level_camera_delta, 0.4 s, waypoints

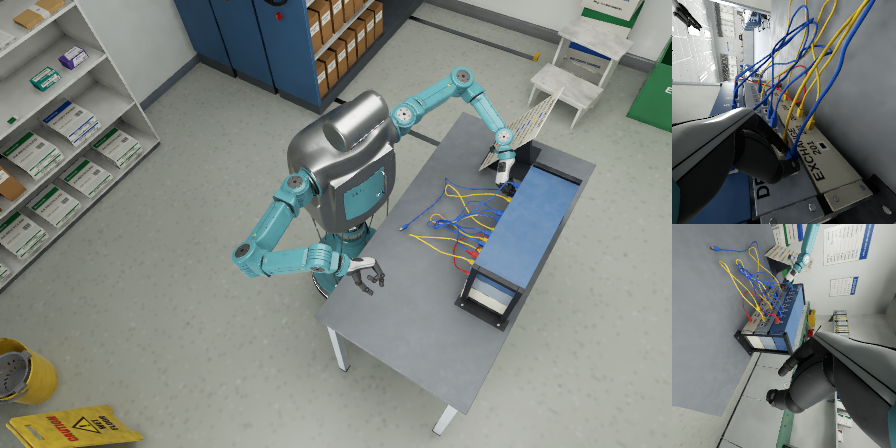R 6 1335 584, 41 76 -51, 79 -1 61, 14, tips 15 26 124, 15 68 126, 6 44 74. L 565 1591 1083, 53 75 -39, 58 1 82, 2, tips 17 -34 124, 16 -57 125, 6 -45 62. Base. Camera 2526, -7 85 52, 100 9 0

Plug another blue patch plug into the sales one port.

R501501499500500500501t500500500i500500500m500500500 L516498493500502499498t502469486i506531484m500501501 B500499500
